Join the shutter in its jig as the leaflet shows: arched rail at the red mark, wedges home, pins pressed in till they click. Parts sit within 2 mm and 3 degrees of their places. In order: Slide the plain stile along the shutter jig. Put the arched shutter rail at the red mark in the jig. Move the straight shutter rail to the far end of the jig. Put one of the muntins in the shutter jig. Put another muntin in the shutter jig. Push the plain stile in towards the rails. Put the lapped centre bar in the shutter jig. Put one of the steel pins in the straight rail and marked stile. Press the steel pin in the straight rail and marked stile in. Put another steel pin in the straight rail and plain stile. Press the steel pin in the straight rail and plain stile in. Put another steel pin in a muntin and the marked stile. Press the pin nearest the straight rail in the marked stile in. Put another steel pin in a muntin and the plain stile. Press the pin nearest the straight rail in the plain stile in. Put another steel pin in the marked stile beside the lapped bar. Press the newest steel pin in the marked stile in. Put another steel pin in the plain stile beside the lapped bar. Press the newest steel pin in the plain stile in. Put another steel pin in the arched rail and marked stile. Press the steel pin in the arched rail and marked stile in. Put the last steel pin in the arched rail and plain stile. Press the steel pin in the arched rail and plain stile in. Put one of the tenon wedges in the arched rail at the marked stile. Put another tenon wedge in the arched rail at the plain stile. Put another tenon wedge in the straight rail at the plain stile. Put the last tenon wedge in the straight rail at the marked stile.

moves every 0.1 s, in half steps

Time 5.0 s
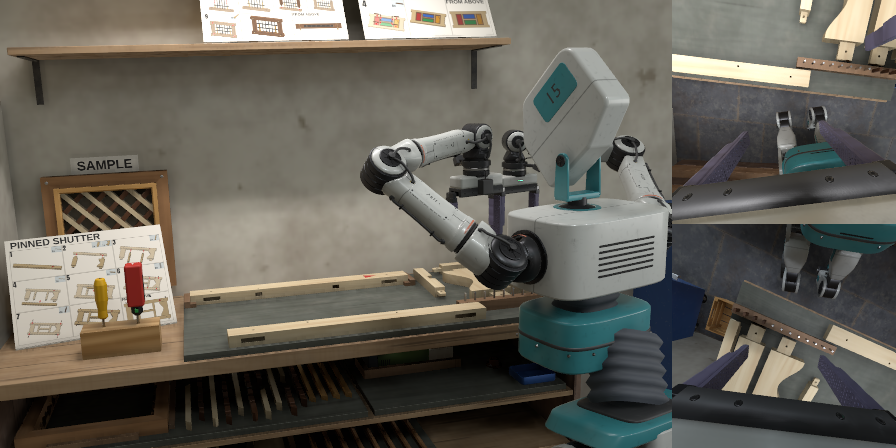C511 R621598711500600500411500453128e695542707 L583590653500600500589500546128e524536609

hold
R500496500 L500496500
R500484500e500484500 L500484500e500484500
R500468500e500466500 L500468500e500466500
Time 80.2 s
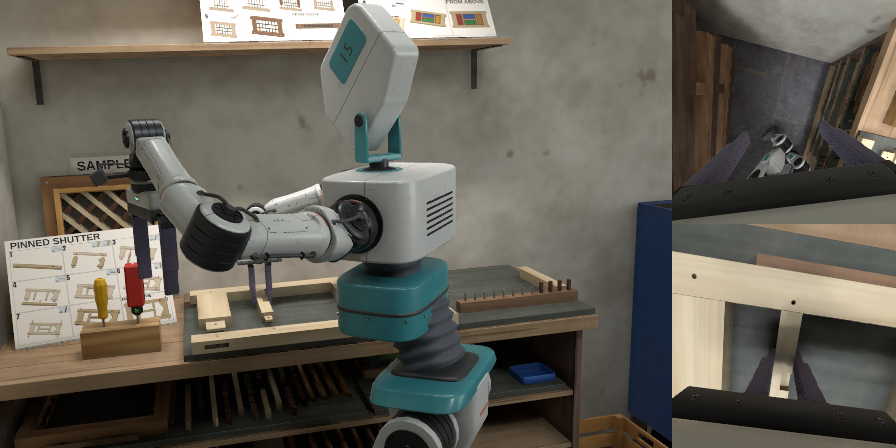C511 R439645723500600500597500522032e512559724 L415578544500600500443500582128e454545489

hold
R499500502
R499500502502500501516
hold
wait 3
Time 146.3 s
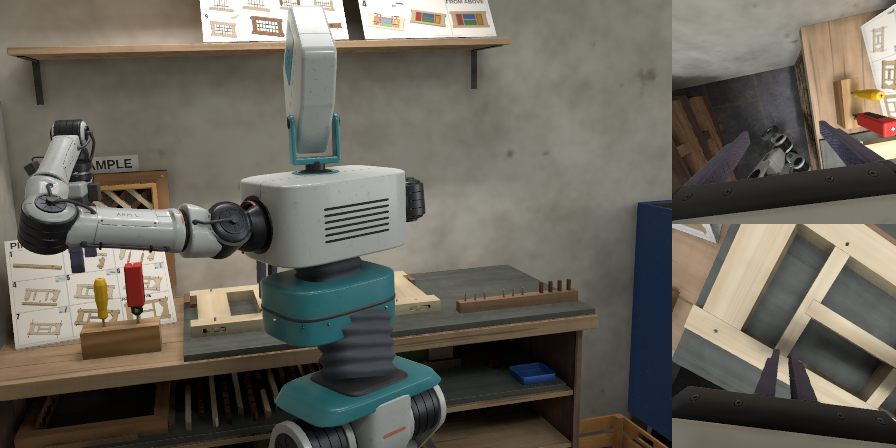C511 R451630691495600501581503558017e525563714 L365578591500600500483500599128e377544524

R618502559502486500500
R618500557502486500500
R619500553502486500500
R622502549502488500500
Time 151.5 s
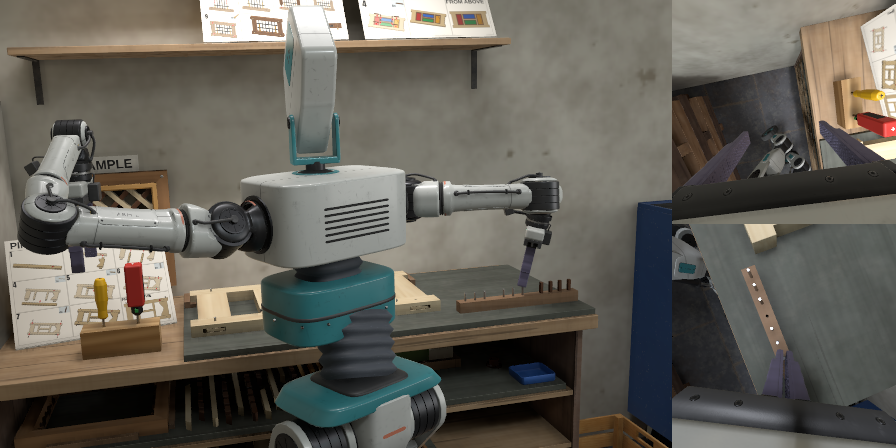C511 R626632707480598506530500596005e615556632 L365578591500600500483500599128e377544524

R491452502
R466458506500504500500e499490494
R436472512498508500500
R407484519498510500500
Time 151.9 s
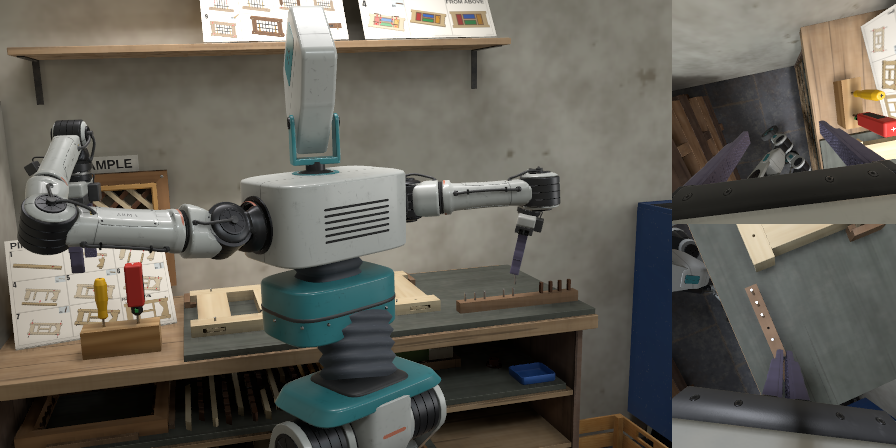C511 R619623708481598507532500595005e615553631 L365578591500600500483500599128e377544524

R387494525500512500500
R377500526500514500500e501496513
R373502526500516502500e502500527
R372502527500516502500e501494539
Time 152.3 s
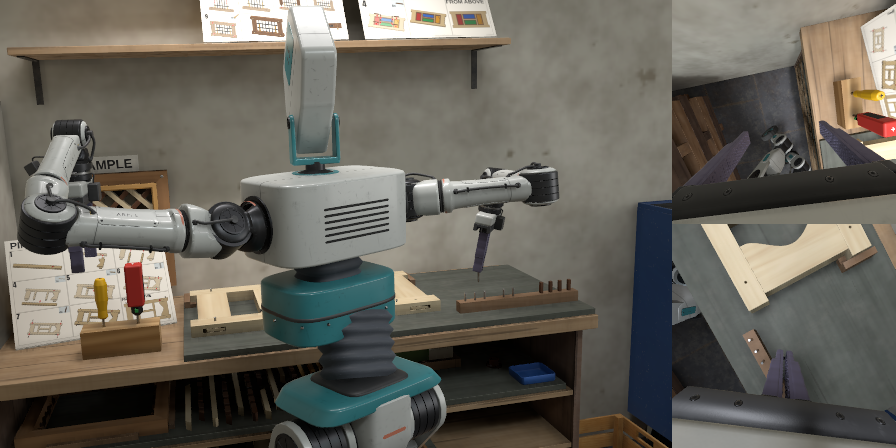C511 R592623714483598508542500591005e615551634 L365578591500600500483500599128e377544524

R372504527500514502500e499494555
R373504526500514502500e496498569
R375502526502516500500e492502578
R375502526502516500500e485508591
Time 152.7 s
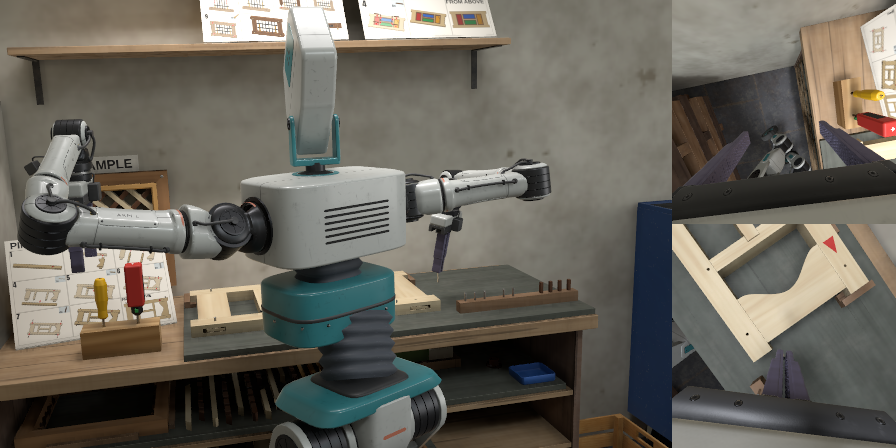C511 R564623720484598510552500585005e614550649 L365578591500600500483500599128e377544524

R374502528500514502500e479512600
R374504528500514502500e466518609
R375504526502516500500
R375502526502516500500
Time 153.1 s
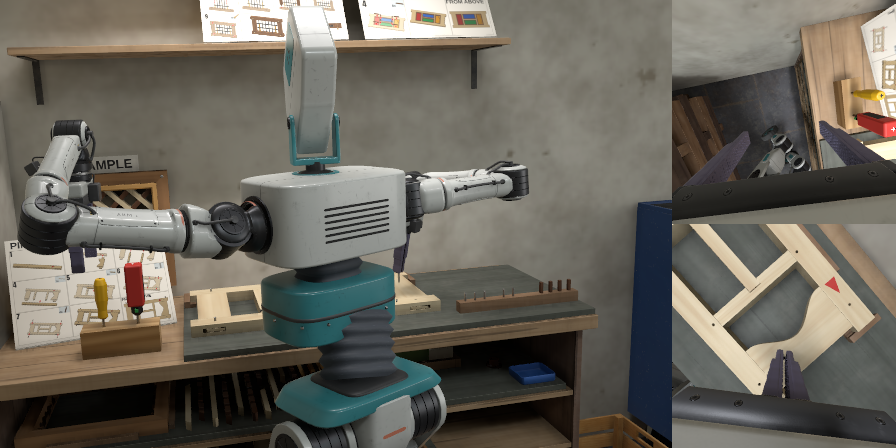C511 R536624726486598511561500579005e607554673 L365578591500600500483500599128e377544524

R375502526501516502500
R375504526501516502500
R375504526500514500500
R372502527500514500500
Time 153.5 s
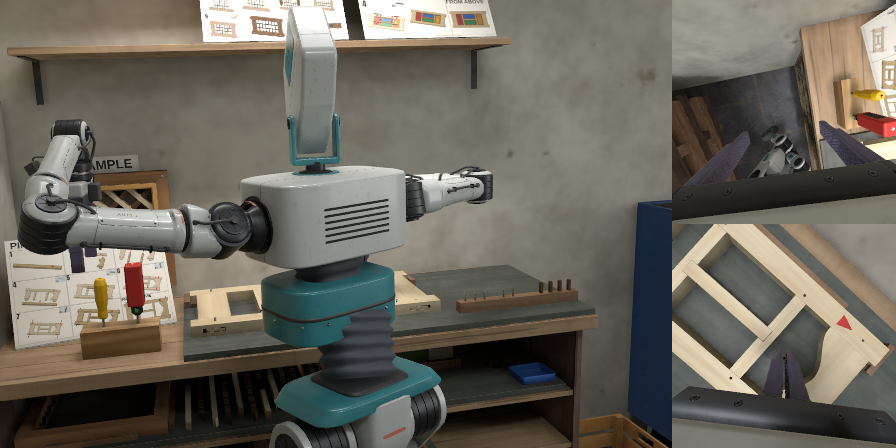C511 R509625731487598513570500571005e588559697 L365578591500600500483500599128e377544524

R372502527501516502500
R375502526503516503500e385514561
R375502526504514501500e383504551
R375502526502514500500e378508539
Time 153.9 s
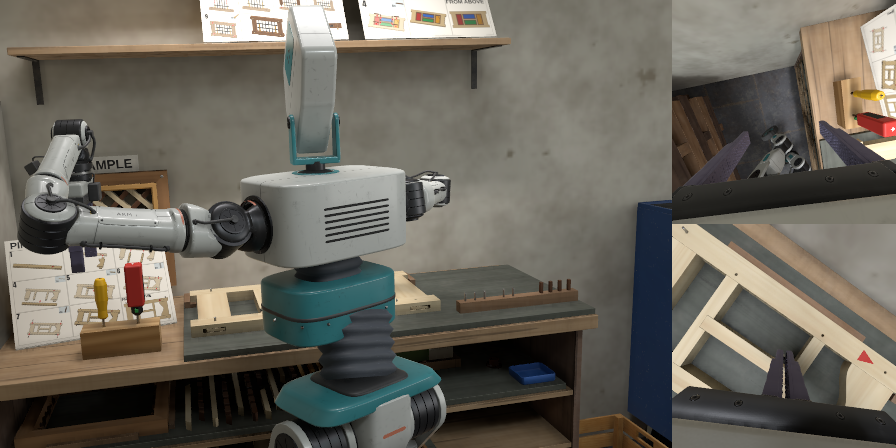C511 R481625737488598515578500563005e562563711 L365578591500600500483500599128e377544524

R375502526501514502500e377510526
R375504526501514502500e371506515
R379504527503514503500e372500505
R391504526503512503500
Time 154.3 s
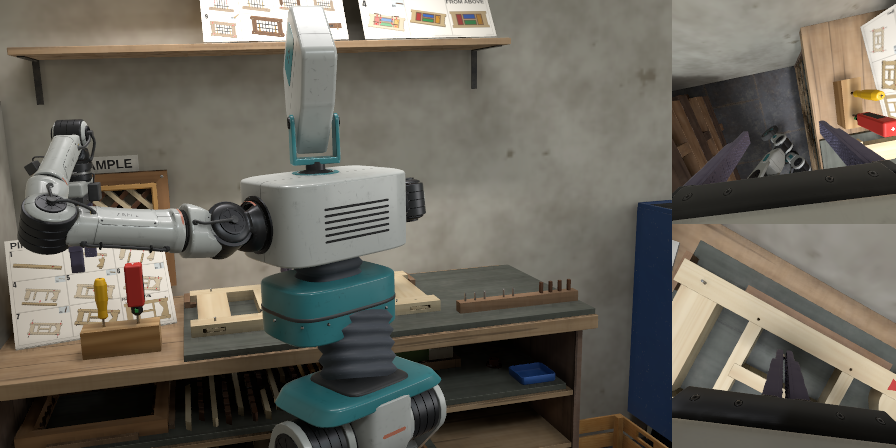C511 R453626742490598516585500553005e533564715 L365578591500600500483500599128e377544524

R407504521503510503500
R426508518504508501500
R443510515502506500500
R462510512501504502500
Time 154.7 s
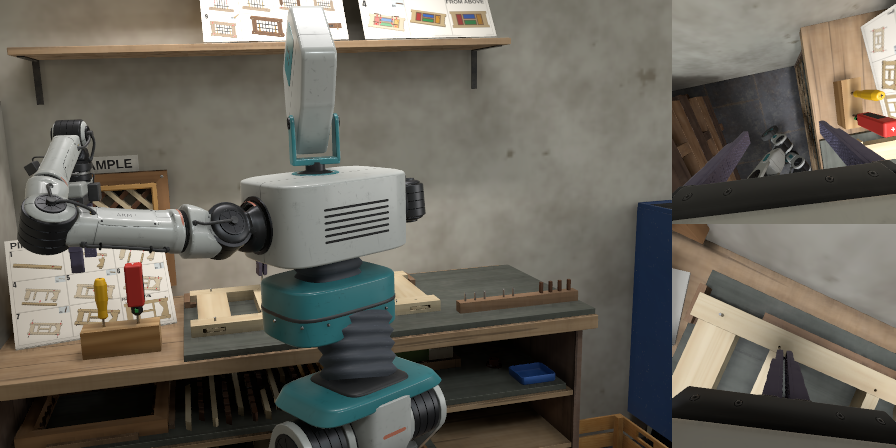C511 R436628746491598517588500548005e514564711 L365578591500600500483500599128e377544524

R482510508
R495508505
hold
hold
